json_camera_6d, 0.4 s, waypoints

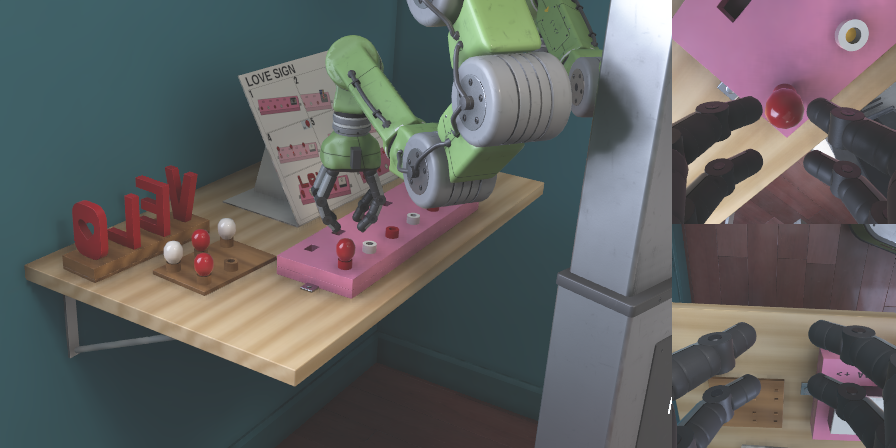R 383 -190 1877, -4 92 40, -48 33 -81, 30, tips 18 -23 146, 18 23 147, -18 23 146, -18 -23 147. L 18 -8 1558, -4 92 40, 98 -3 18, 25, tips 19 21 147, 18 -21 146, -18 -21 146, -18 21 147. Base. Camera 732, 4 -92 -40
{"right": {"position": [0.383, -0.190, 1.877], "rotation": [0.876, 0.222, -0.428, -0.480, 0.334, -0.811], "gripper": 0.030, "thumb": [0.018, -0.023, 0.146], "index": [0.018, 0.023, 0.147], "middle": [-0.018, 0.023, 0.146], "ring": [-0.018, -0.023, 0.147]}, "left": {"position": [0.018, -0.008, 1.558], "rotation": [-0.181, -0.399, 0.899, 0.983, -0.034, 0.183], "gripper": 0.025, "thumb": [0.019, 0.021, 0.147], "index": [0.018, -0.021, 0.146], "middle": [-0.018, -0.021, 0.146], "ring": [-0.018, 0.021, 0.147]}, "base": [0.000, 0.000, 0.000]}

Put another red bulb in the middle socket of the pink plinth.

{"right": {"position": [0.382, -0.191, 1.873], "rotation": [0.876, 0.222, -0.427, -0.480, 0.338, -0.809], "gripper": 0.030, "thumb": [0.018, -0.023, 0.146], "index": [0.018, 0.022, 0.147], "middle": [-0.018, 0.023, 0.146], "ring": [-0.018, -0.024, 0.146]}, "left": {"position": [0.017, -0.007, 1.555], "rotation": [-0.180, -0.401, 0.898, 0.983, -0.036, 0.180], "gripper": 0.026, "thumb": [0.019, 0.021, 0.147], "index": [0.018, -0.021, 0.146], "middle": [-0.018, -0.021, 0.146], "ring": [-0.018, 0.021, 0.147]}, "base": [0.011, -0.030, -0.007]}
